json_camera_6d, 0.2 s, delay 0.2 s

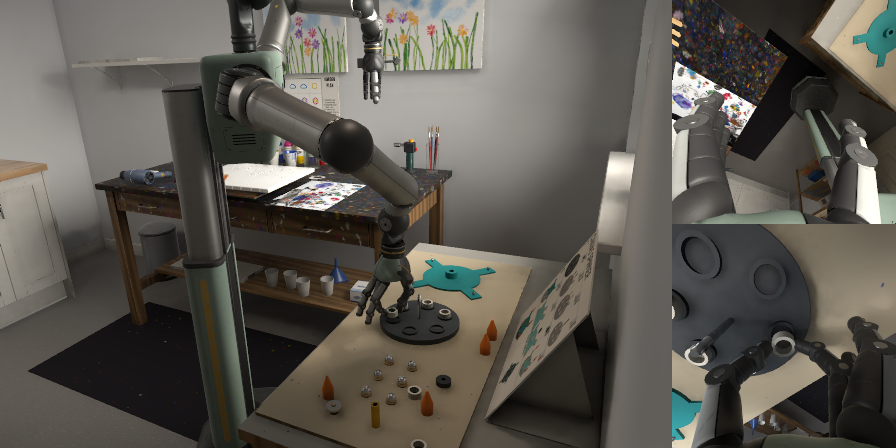R 140 213 1282, 2 95 31, -92 14 -38, 22, tips 0 -22 145, 23 77 145, 0 19 146, -23 78 145. L 132 -444 1778, 5 94 33, 2 33 -94, 126, tips 0 76 145, 23 -74 147, 0 -74 147, -23 -74 147. Base. Camera 1491, -5 -94 -33
{"right": {"position": [0.140, 0.213, 1.282], "rotation": [0.402, 0.282, -0.871, -0.916, 0.141, -0.377], "gripper": 0.022, "thumb": [0.000, -0.022, 0.145], "index": [0.023, 0.077, 0.145], "middle": [0.000, 0.019, 0.146], "ring": [-0.023, 0.078, 0.145]}, "left": {"position": [0.132, -0.444, 1.778], "rotation": [0.999, -0.054, 0.001, 0.019, 0.334, -0.942], "gripper": 0.126, "thumb": [0.000, 0.076, 0.145], "index": [0.023, -0.074, 0.147], "middle": [0.000, -0.074, 0.147], "ring": [-0.023, -0.074, 0.147]}, "base": [0.000, 0.000, 0.000]}

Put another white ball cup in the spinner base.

{"right": {"position": [0.143, 0.221, 1.282], "rotation": [0.401, 0.282, -0.872, -0.916, 0.140, -0.376], "gripper": 0.008, "thumb": [0.000, -0.012, 0.141], "index": [0.023, 0.077, 0.145], "middle": [0.000, 0.004, 0.140], "ring": [-0.023, 0.077, 0.145]}, "left": {"position": [0.133, -0.444, 1.778], "rotation": [0.999, -0.053, 0.002, 0.019, 0.334, -0.942], "gripper": 0.126, "thumb": [0.000, 0.076, 0.145], "index": [0.023, -0.074, 0.147], "middle": [0.000, -0.074, 0.147], "ring": [-0.023, -0.074, 0.147]}, "base": [0.000, 0.000, 0.000]}
